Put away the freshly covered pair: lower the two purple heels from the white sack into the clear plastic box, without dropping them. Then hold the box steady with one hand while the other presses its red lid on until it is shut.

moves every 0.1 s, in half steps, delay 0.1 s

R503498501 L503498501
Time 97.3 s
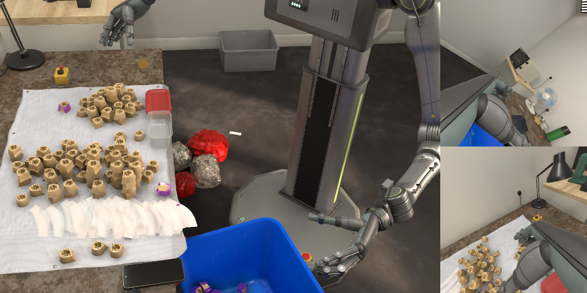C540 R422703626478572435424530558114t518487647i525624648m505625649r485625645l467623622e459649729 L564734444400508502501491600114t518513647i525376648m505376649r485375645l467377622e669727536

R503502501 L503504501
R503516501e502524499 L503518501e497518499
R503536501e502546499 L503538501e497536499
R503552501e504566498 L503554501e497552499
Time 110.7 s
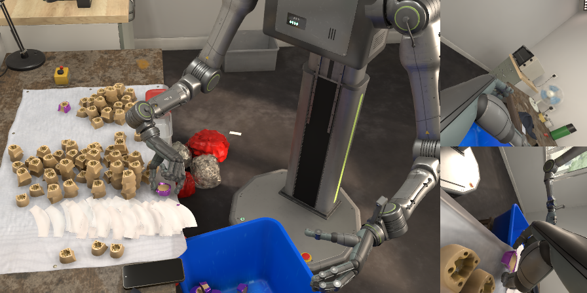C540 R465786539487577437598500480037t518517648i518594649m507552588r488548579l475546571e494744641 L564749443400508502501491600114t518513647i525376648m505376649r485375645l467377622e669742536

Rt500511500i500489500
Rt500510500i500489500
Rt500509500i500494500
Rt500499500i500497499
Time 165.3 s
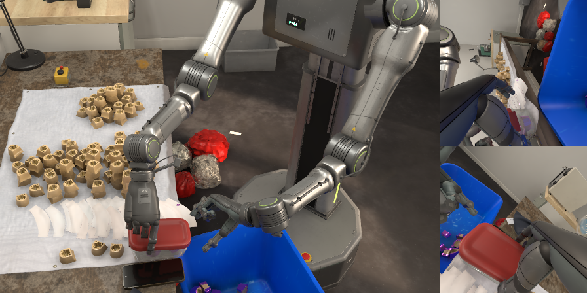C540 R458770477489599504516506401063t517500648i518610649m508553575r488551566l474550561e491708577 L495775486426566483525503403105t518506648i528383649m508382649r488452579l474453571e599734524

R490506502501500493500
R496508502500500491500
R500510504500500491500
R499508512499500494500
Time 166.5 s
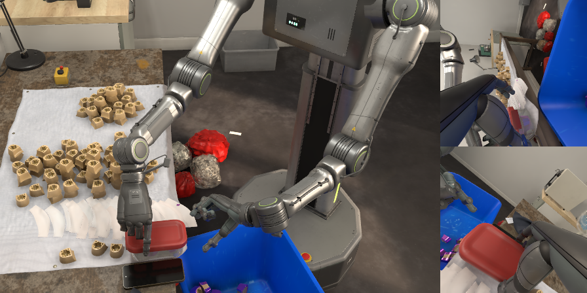C540 R455775479499600497516497401063t517500648i518610649m508553575r488551566l474550561e486708580 L495775486426566483525504403105t518506648i528383649m508382649r488452579l474453571e599734524

Rt500499500i500501500
hold
Rt500499500i500501500
hold
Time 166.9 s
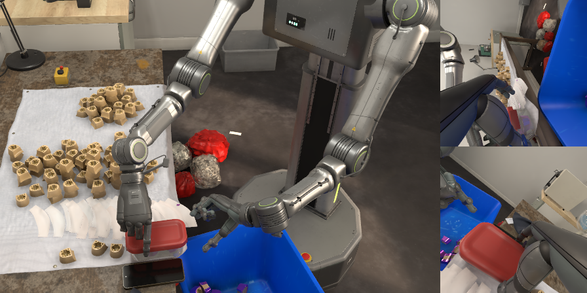C540 R455775479501600497517497401066t517499648i518612649m508553575r488551566l474550561e485707580 L495775486426566483525503403105t518506648i528383649m508382649r488452579l474453571e599734524

Rt500497500i500503500
Rt500493500i500508500m500499504r500498503l501498502
Rt500493500i500506501m500499508r500499505l500499503
Rt501496500i501505500m500498509r500496506l501498507
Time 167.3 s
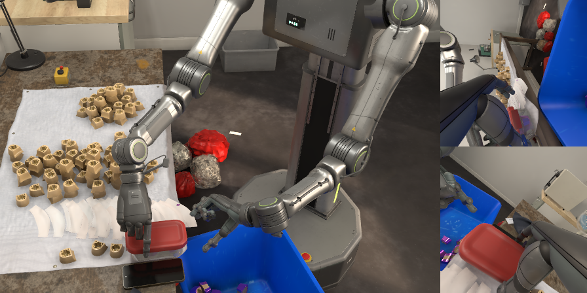C540 R455775479501600497517497401072t517495648i518616649m508553576r488550567l474550561e485707580 L495775485426566483525503403105t518506648i528383649m508382649r488452579l474453571e599734524

Rm500500507r500499507l500499505
Ri500501500m500500505
Rm500500504r500501504l500500502
Rl501500502
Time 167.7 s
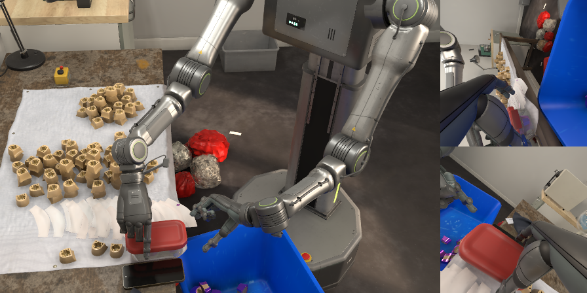C540 R455775479501600497517497401078t518491648i518621649m508552586r488548575l474548567e485707580 L495775486426566483525503403105t518506648i528383649m508382649r488452579l474453571e599734524

R502494504r500500502
R502478504r500500502l501500502
R504458503497500499500l500499501
R507442506488500499500l500499501
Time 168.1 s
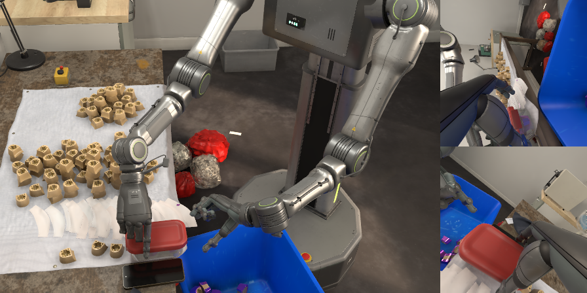C540 R455774479501600497516497401076t518491648i518619649m508551588r488548578l475547569e485708580 L495775485426566483525503403105t518506648i528383649m508382649r488452579l474453571e599734524

R514440511479500497500l500499501
R521450517468500493500
R525460519459500493500
R525470519454502491500
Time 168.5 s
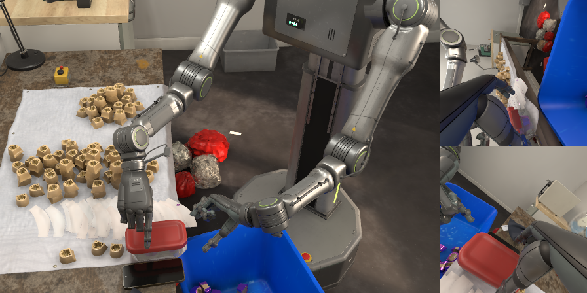C540 R457765479502599486516486402076t518491648i518619649m508551588r488548579l474546571e487715587 L495775486426565483525504403105t518506648i528383649m508382649r488452579l474453571e599734524

R525476519454502491500
R523480516456500492500
R522482514463500493500
R516486510471500494500
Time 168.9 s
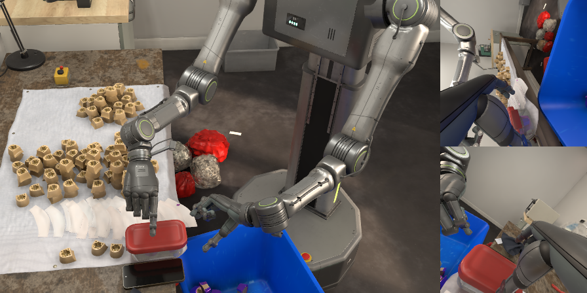C540 R461760481506592461515460409076t518491648i518619649m508551588r488548579l474546571e491727599 L495775486426566483525504403105t518506648i528383649m508382649r488452579l474453571e599734524

R512490507480500496500
R507494506488500497500
hold
hold
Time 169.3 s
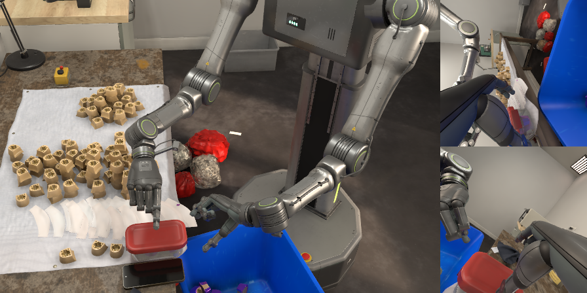C540 R463758482508585448514448416076t518491648i518619649m508551588r488548579l474546571e494731604 L495775486426566483525503403105t518506648i528383649m508382649r488452579l474453571e599734524

hold
Ri500502499
Rt520510502i501511496m499501507r500499501
Rt556544495i505525489m498513537r499500520l500500505
Rt570579474i510543476m496563560r495531557l496510535
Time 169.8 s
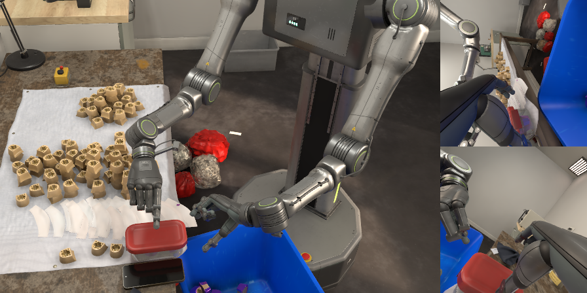C540 R463758482508585448513447416075t522492649i518619649m508551590r488548579l474546571e494732604 L495775486426566483525503403105t518506648i528383649m508382649r488452579l474453571e599734524

Rt545601451i511543470m498615535r492593555l485551552
Rt496593445i509527478m500616494r492616519l475586532
Rt476558464r495592481l481584499
Rt483522487i502505495m501513491r500531485l493546484
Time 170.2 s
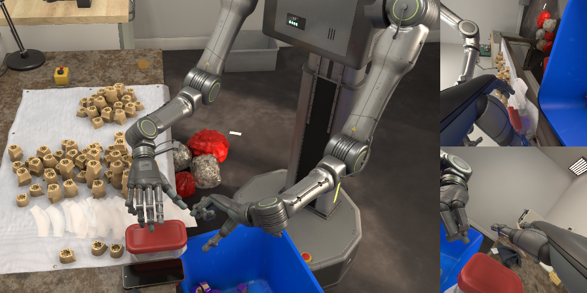C540 R463758482508585448513447416046t591597605i529664623m504658641r480630642l458592625e494732604 L495775486426566483525503403105t518506648i528383649m508382649r488452579l474453571e599734524

Rt496500502i497496504m500494505r500505496l500518487
Rt496483512i490460525m499445524r502469518l501498502
Rt485468515i489418531m500396500r504419513l507454516
Rt470454508i494405519m502390458r508391472l518412495
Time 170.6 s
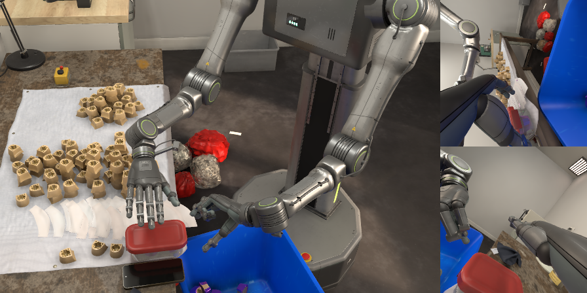C540 R463758482508585448513447416026t571615597i527656631m505662639r480658629l452640607e494732604 L495775486426566483525503403105t518506648i528383649m508382649r488452579l474453571e599734524

Rt461451494i499437503m503432445r507418441l519417461
Rt470464490i501470496l507453452
Rt484481493i499494499m501497489r501495477l505489470
Rt495494497m500499493r500499492l504500492
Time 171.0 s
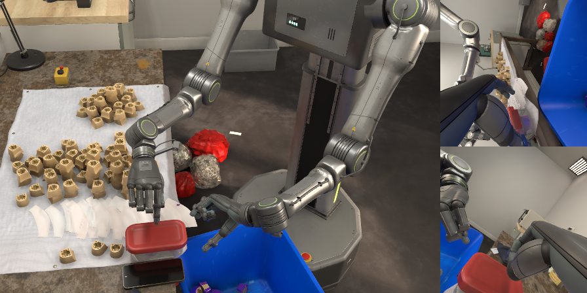C540 R463758482508585448513447416000t532560600i520565650m507552596r488548587l470545583e494732604 L495775486426566483525503403105t518506648i528383649m508382649r488452579l474453571e599734524

R503498501t497497498i500494498m500500494r500500495l502501495 L500498500
R503504501t498498499i501495499 L488504499
R503512501t498498499i501497499 L471512496500502500500
R501520502l500500499 L454522495
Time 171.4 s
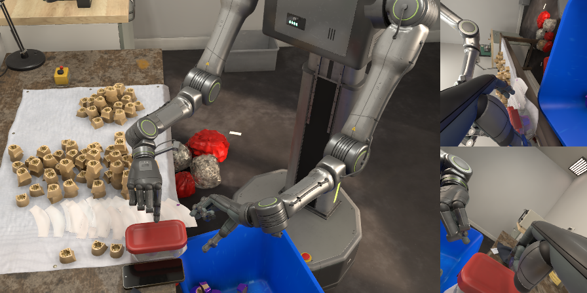C540 R463758482508585448513447416000t526553596i520557648m507552589r488547579l474546572e494732604 L494775485426565483525503403105t518506648i528383649m508382649r488452579l474453571e599734523

R501524502 L443528492500502500500
R501524502 L446528493
R501522502 L453522494
R501522502 L463516496
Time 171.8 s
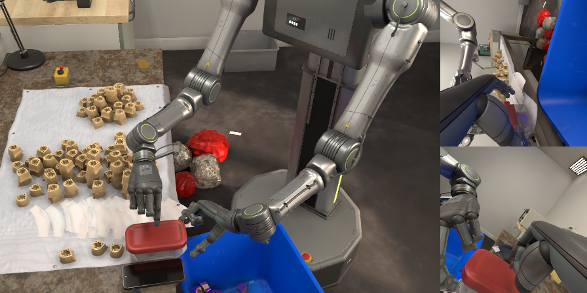C540 R463762482508585448513447416000t525552596i521557648m507552589r488548579l474546571e494732604 L485780484426565485524504403105t518506648i528383649m508382649r488452579l474453571e590727519

R503520501 L470512497t500498500i500502500m500501500
R501520502 L473512495m500500499
R503516501 L477510498t500495501i500502501m500502500r500500499l501500499
R501510502 L484506499t500499500i500501500m500501500r500501500
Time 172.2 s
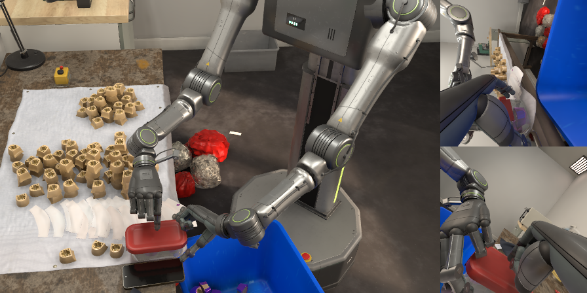C540 R463766482508585448513447416000t525552596i521557648m507552589r488548579l474546571e494732604 L479784483426565485524504403103t518504648i528384649m508383649r488452579l474453571e582720516

Li501500500r500501500
Lt500497500i500502500m500502500r500500499
L504496505500502500500t500500499i500500499r500499500
Lt500497500i500504500m500505500
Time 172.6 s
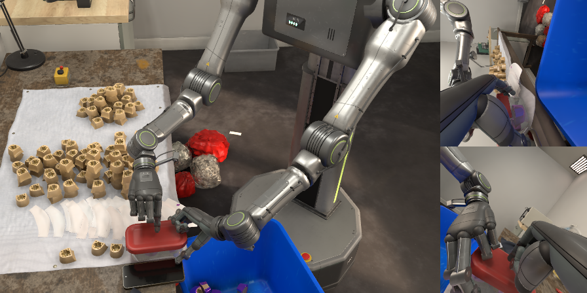C540 R463768482508585448513447416000t525552596i521557648m507552589r488548579l474546571e494732604 L476785482426565484524504403100t518502648i528385649m507384649r488453578l475453571e579716514

Lt500495500i500506500m500507500r500500501
Lt500491500i500509500m500510500
Lt500489500i500510500m500511500
Lt500489500i500511500m500511500
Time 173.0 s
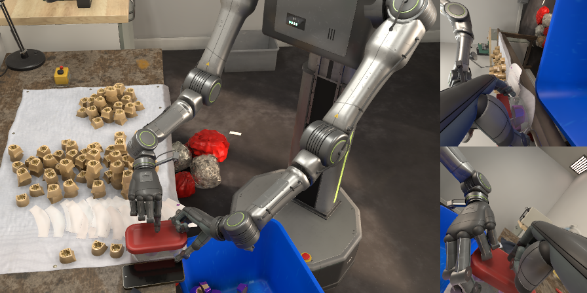C540 R463768482508585448513447416000t525552596i521557648m507552589r488548579l474546571e494732604 L477785482426565485523504403087t518496648i528392649m507392649r488452579l475453570e578716513

Lt500489500i500511500m500501500
Lt500502500i500511500m500498500
Lt500498500i500499500m500502500
Lt500493500i500501500m500505500r500500498l500500498
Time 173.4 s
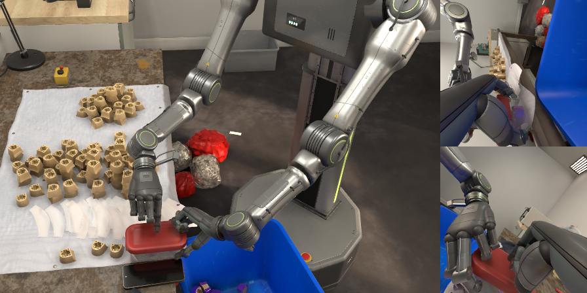C540 R463768482508585448513447416000t525552596i521557648m507552589r488548579l474546571e494732604 L477785482426565485523504403073t518490648i528401649m508397649r488452579l475453570e578716513

Lt501485499i499501499m500507499r500500496l500500497
Li499504500m500506499l501500497
Li499506500m500508499r500500496l501499497
Li500507500m500509499r500500497l501499497
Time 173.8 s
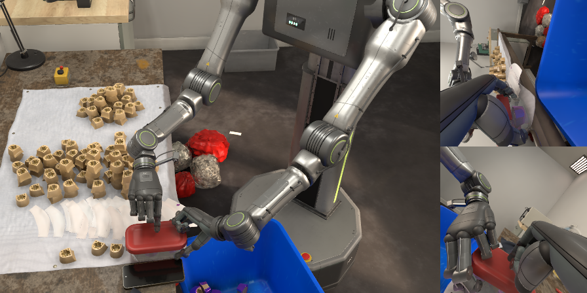C540 R463768482508585448513447416000t525552596i521557648m507552589r488548579l474546571e494732604 L477785482426565485523504403072t519489648i528401649m508398649r489452575l475453568e578716513

Lt500488500r500500497
Lr500500497l500500497
Lr500499497
hold
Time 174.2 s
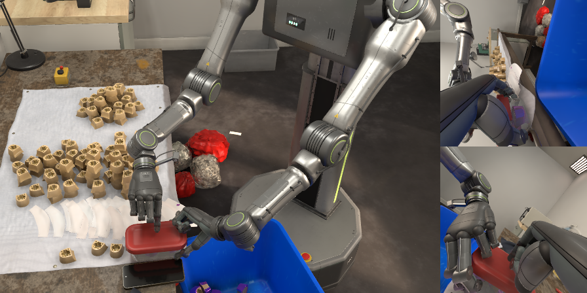C540 R463768482508585448513447416000t525552596i521557648m507552589r488548579l474546571e494732604 L477785482426565485523504403072t518490648i528402649m508399649r489452571l475452564e578716513

Lm500507499r499499497l500499498
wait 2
Lr500498499l500499499
L504494505
hold
L505492506r499498499
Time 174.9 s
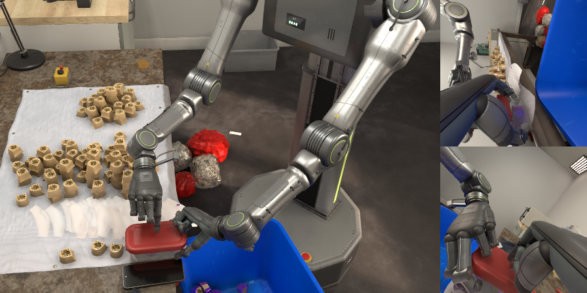C540 R463768482508585448513447416000t525552596i521557648m507552589r488548579l474546571e494732604 L477785482426565485523504403072t518490648i528402649m508399649r488450567l474451561e578716513

hold
L504494505
hold
hold
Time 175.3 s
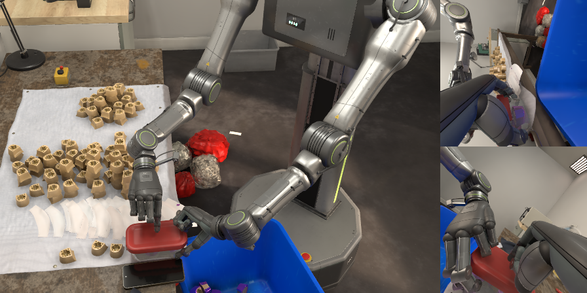C540 R463768482508585448513447416000t525552596i521557648m507552589r488548579l474546571e494732604 L477785483426566485523504403072t518490648i529402649m508399649r488449567l474450561e579717514

R503504501
R503512501
R503518501
R501518502
R500516504
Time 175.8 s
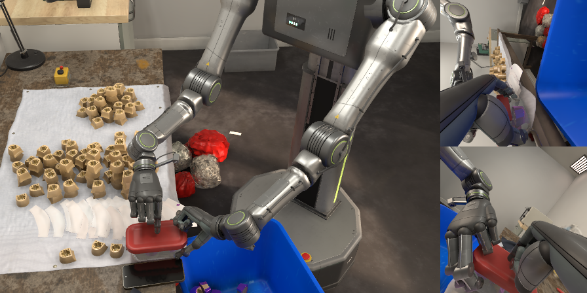C540 R463770482508585448513447416000t525552596i521557648m507552589r488548579l474546571e494731603 L477785483426566485523504403072t518490648i529402649m508399649r488449567l474450561e579717514

R498514505
R498510505
R498510505i499501500
R498514505
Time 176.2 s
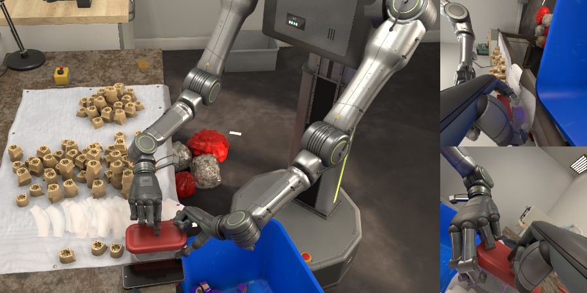C540 R463772482508585447513447416000t525552596i521558648m507552589r488548579l474546571e494731603 L477785483426566485523504403072t518490648i529402649m508399649r488449567l474450561e579717514

R498520505i499501500
R497524504i499502501
R497526504i499502501
R498524501 L503496501500500500500
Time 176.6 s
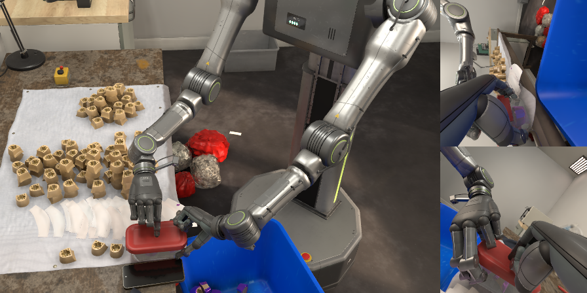C540 R463773482509584447513446417000t525552596i520561649m507552589r488548579l474546571e493731603 L477785483426565485523503403071t519490648i529403649m508400649r488449567l474450561e579716514

Ri500496499 L501498502t499486499m499507499
Ri501494498
Ri501493498
Ri501493498
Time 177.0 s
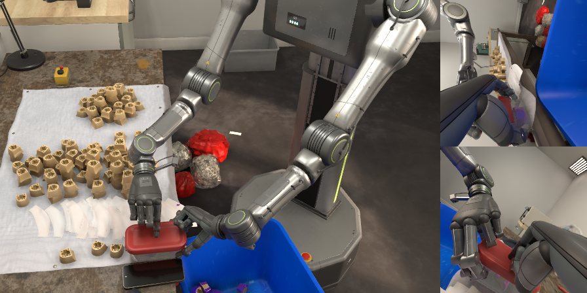C540 R462773482509584446513446417000t525552596i520561650m507552589r488548579l474546571e493731603 L477784483426565484523503403068t519489648i528404649m508400649r488449567l474450561e579716514

R499520503 Lt499490499m500506499
R500506504i501491497 Lt500497500i500501500m500502500
R500488504 Lt500501500i500499500m500499500
R501464502505502502500i502491497
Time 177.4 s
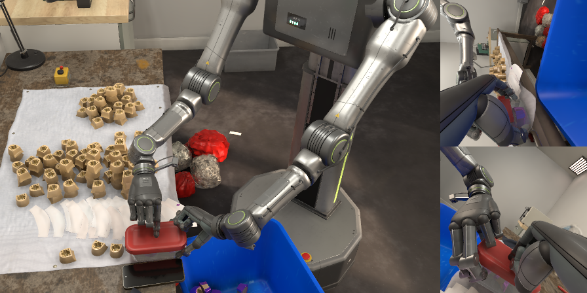C540 R462773482509584446513446417000t525552596i520560649m507552589r488548579l474546571e493731603 L477784483426566485523503403069t519489648i528404649m508400649r488449567l474450561e579716514

R503446501508502503500i501491497 L504496503t500501500i500499500m500499500
R505446497513500505500i500498499 Lt500501500i500499500m500499500
R507462497518500505500i500502501 Lt500503500i500497500m500497500
R506482495522500505500i499505502 L504496503t500506500i500491500m500494500r500502503l500502502
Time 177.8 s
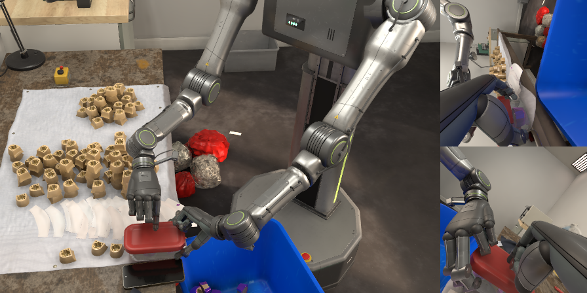C540 R462768482507586449513449415000t525552596i521552646m507552589r488548578l474546571e494731603 L477785483426566485523503403071t519490648i528403649m508399649r488449567l474450561e579717514

R505490496523502507500 Lt499509500i500488500m500491500r500501503l501503504
R505496496526502508500 Lt499511500i500487500m500490500r500502508l501503505
R505496496523502507500 Lt499511500i500488500m500489500r500500505l501501506
R506494495523502507500i500501500 Lr500500504
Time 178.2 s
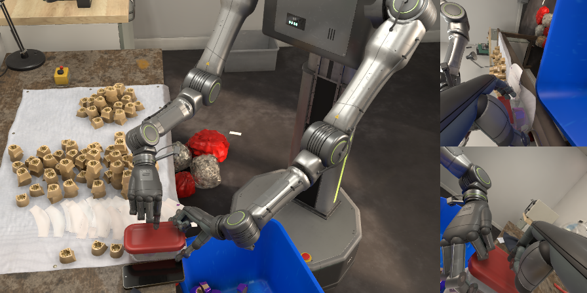C540 R463765482504593463514462408000t525552596i521556648m507552589r488548578l474546571e494729599 L477785483426566485523503403091t518499648i529391649m508389649r488450571l474453565e579717514

R505496497523502507500 L506494504r500500502l500499503
R505494496524502509500 L519488507r500500502l500500502
R505496496524500509500i500502501 L536480510r500500502
R506496495525500506500 L554472512r500501502l501500501
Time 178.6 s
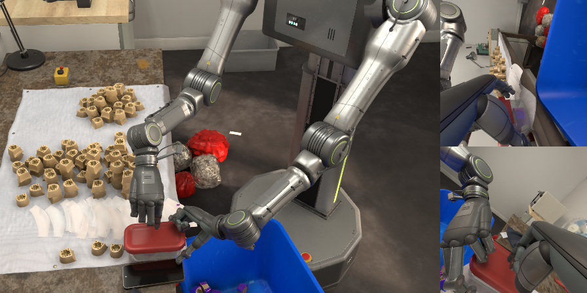C540 R463765481500597474514474404000t525552596i521554647m507552589r488548578l474546571e494725594 L477784483426566485523503403106t518507648i529383649m508382649r488451575l474453569e580718515

R506494495523502507500 L568464512l501500501
R506496495523502507500 L578456505r500501501
R505496497523502507500 L584450500r500501501
R504496498520500506500 L588444494
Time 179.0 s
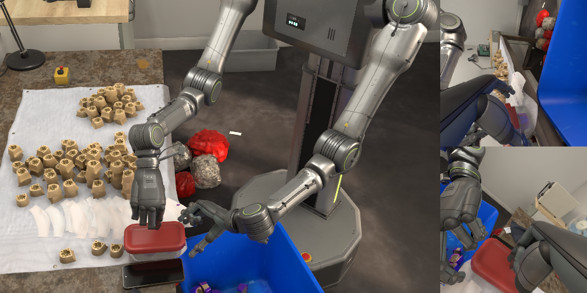C540 R464765481496599490514491401000t525552596i521556648m507552589r488548578l474546571e495720587 L488779484426566484523503403106t518507648i529383649m508382649r488452578l475453571e592729520

R504496498516500506500 L589442491
L583442489
L577448490
L559458494
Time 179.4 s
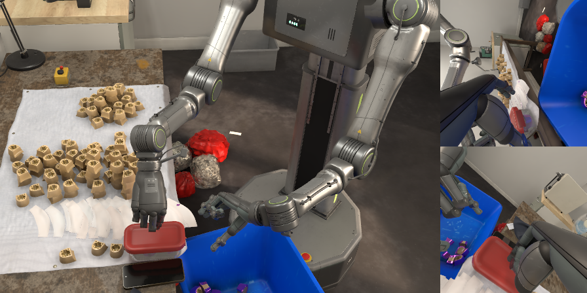C540 R464765480493600500514501401000t525552596i521556648m507552589r488548578l474546571e495716583 L503769482426566484523503403106t518507648i529383649m508382649r488452578l475453571e605735521

L542470496
L523484498
L511492499
hold
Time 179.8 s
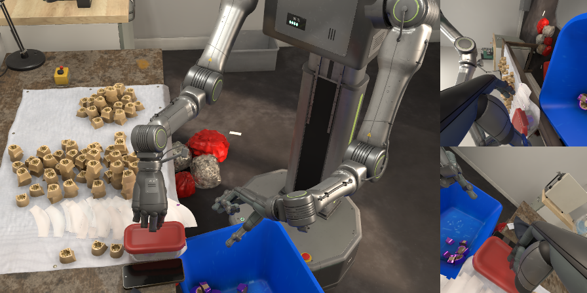C540 R464765480493600501514502401000t525552596i521556648m507552589r488548578l474546571e495716582 L511764481426565485523503403106t518507648i529383649m508382649r488452578l475453571e612737520

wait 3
L498498501
L496500500
hold
hold
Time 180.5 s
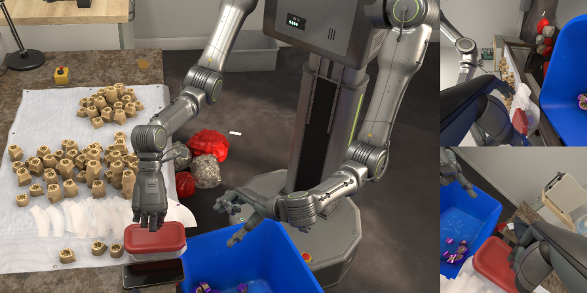C540 R464765480493600501514502401000t525552596i521556648m507552589r488548578l474546571e495716583 L511763481426565485523503403106t518507648i529383649m508382649r488452578l475453571e612737520

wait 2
Rt500501502i499504501
Rt499501514i497519504
Rt497484541i496541505
Rt492452550i496555501
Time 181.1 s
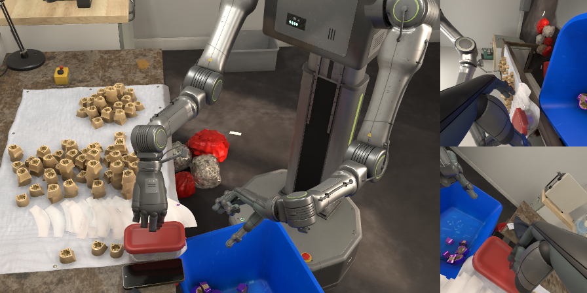C540 R464765480493600501514502401000t525553599i520559649m507552589r488548578l474546571e495716583 L511764481426565485523503403106t518507648i529383649m508382649r488452578l475453571e612737520

Rt494439536i499551497l501501500
Rt497453512
Rt500476499
Rt500491498i500508498
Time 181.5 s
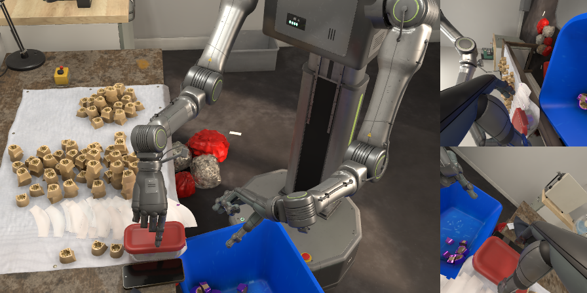C540 R464765480493600501514502401062t518502649i517612651m507552589r488548579l474546571e495716583 L511764481426565485523503403106t518507648i529383649m508382649r488452578l475453571e612737520

Rt500495499
hold
hold
R499514503500504500500t500502500i500497501
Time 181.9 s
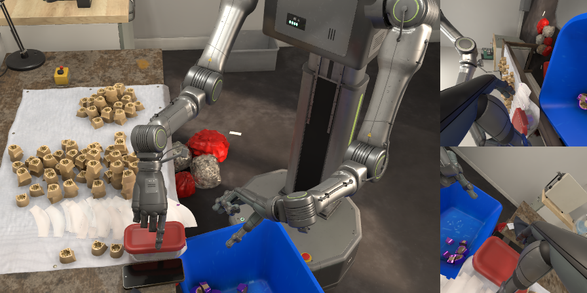C540 R464765480493600501514502401083t518487647i518624648m507552589r488548578l474547571e495716583 L511764481426565485523503403106t518507648i529383649m508382649r488452578l475453571e612737520

R496528502497506499500t500503501
R497542504497508499500
R498542501497506499500
R499538503
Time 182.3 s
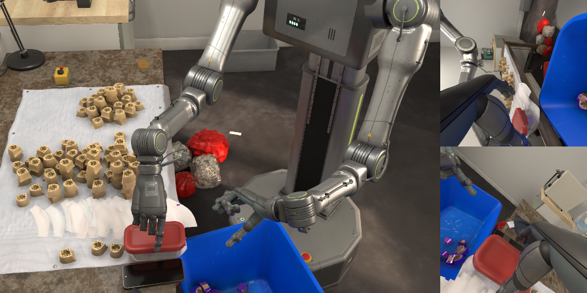C540 R463769480493600500511501401079t518489648i518621649m507552589r488548578l474547571e495717583 L511764481426565485523503403106t518507648i529383649m508382649r488452578l475453571e612737520

R501532502498502501500
R502520504
hold
hold
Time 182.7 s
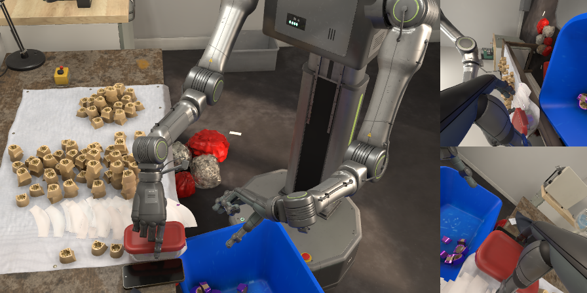C540 R463775480493600500510500400078t518490648i518621649m507552589r488548578l474547571e496717583 L511764481426565485523503403106t518507648i529383649m508382649r488452578l475453571e612737520

Ri500497501
Rt500504500i500493500
Rt500507500i500490500
Rt500510500i500490500
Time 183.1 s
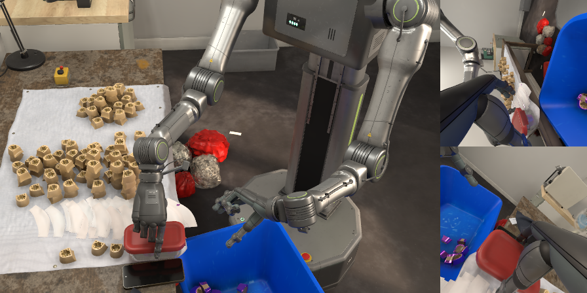C540 R463776480493600499510500400072t518493648i518615650m507552589r488548578l474547571e496717583 L511764481426565485523503403106t518507648i529383649m508382649r488452578l475453571e612737520

Rt500510500i500501500
Rt500501500i500498500
Rt500504501i501491501m500500498r500500499l501500498
Rt500509501i501482501m500500496r500500496l501500497
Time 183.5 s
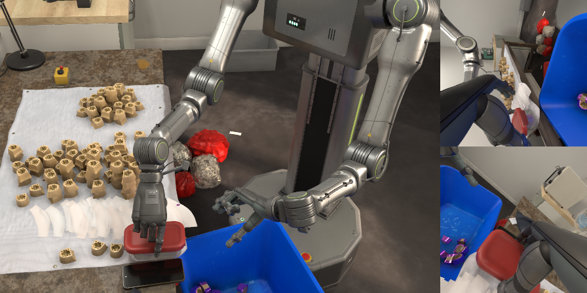C540 R463776480493600499510500400065t518499648i518612649m507552589r488548578l474547571e496717583 L511764481426565485523503403106t518507648i529383649m508382649r488452578l475453571e612737520

Rt500516502i501482501
Rm500500496r500500496l501500497
R500496504t501518501i501483500m500500496r500500497l501501497
R499486503m500500496r500500497
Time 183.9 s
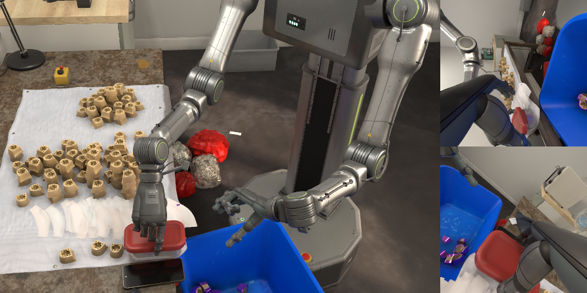C540 R463776480493600499510500400063t518499649i518609649m507552584r488547574l475547567e496717583 L511764481426565485523503403106t518507648i529383649m508382649r488452578l475453571e612737520

R499474503m500500496r500501497l500500497
R501460502t500517501m500500496r500501497l500500497
R504452505 L502496504
R505442506m500500497r500501497l500501497
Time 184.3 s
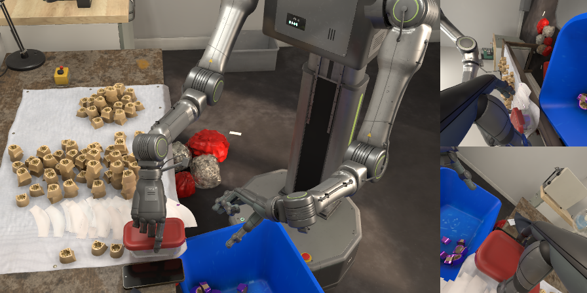C540 R463772480493600499510500400063t518499648i518609649m508552578r489548570l475548564e496717584 L511764481426565485523504403106t518507648i529383649m508382649r488452578l475453571e612737520

R506436508
R506440508m500501497
R506450508r499502498l500501499
R503468507
